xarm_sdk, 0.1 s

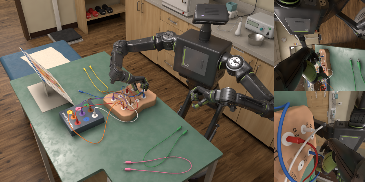R 355 -158 988, -2 74 -68, -100 -2 1, 12, tips 17 27 106, 17 66 108, 6 43 74, -10 40 66, -22 39 58. L 365 147 1088, 44 -59 -68, 80 60 -1, 12, tips 18 -28 106, 18 -66 107, 7 -44 74, -10 -41 66, -21 -39 60. Base. Camera 1345 589 1989, -60 -50 -62, -64 77 1
right.set_servo_cartesian([354.8, -158.1, 987.5, 179.2, 47.4, -89.2])
right.set_gripper_position(109)
right.move_thumb(17.3, 27.5, 106.2)
right.move_index(17.4, 66.1, 107.7)
right.move_middle(6.1, 43.4, 73.9)
right.move_ring(-9.9, 40.4, 65.6)
right.move_little(-21.7, 39.2, 58.4)
left.set_servo_cartesian([365.2, 146.5, 1088.1, -179.3, 47.4, 127.7])
left.set_gripper_position(104)
left.move_thumb(17.6, -27.9, 106.5)
left.move_index(17.7, -65.7, 107.4)
left.move_middle(6.6, -43.7, 74.0)
left.move_ring(-9.6, -40.5, 66.0)
left.move_little(-20.9, -38.8, 59.9)
base.move(0.0, 0.0, 0.0)

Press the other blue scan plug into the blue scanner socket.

right.set_servo_cartesian([354.7, -162.9, 993.6, 179.3, 47.3, -89.2])
right.set_gripper_position(100)
right.move_thumb(17.1, 28.1, 106.4)
right.move_index(17.1, 66.5, 107.7)
right.move_middle(5.8, 43.8, 73.5)
right.move_ring(-9.9, 40.4, 66.2)
right.move_little(-21.2, 39.2, 59.5)
left.set_servo_cartesian([365.0, 146.3, 1088.2, -179.3, 47.4, 127.7])
left.set_gripper_position(107)
left.move_thumb(17.7, -28.2, 106.3)
left.move_index(17.7, -65.8, 107.3)
left.move_middle(6.6, -43.7, 74.1)
left.move_ring(-9.7, -40.6, 65.4)
left.move_little(-20.7, -38.7, 60.0)
